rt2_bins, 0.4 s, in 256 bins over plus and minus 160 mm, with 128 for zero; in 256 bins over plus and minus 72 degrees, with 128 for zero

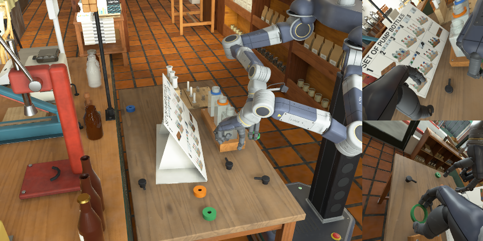R 401 118 101, 1 0 -100, 50 86 1, 41, tips 15 19 124, 24 74 125, 6 75 125, -10 41 57, -21 41 52. L 536 219 144, 0 -1 -100, -64 77 0, 57, tips 15 -11 124, 24 -83 126, 7 -83 126, -10 -40 66, -21 -39 60. Base. Camera 908 1175 861, -17 -84 -52, -98 21 -2

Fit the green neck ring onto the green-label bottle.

0 154 86 192 128 128 128 187 128 128 128 128 128 128 128 128 128 128 128 128 128 129 127 128 128 128 128 128 128 101 128 128 128 128 128 128 128 128 128 128 128 128 128 128 128 128 128 128
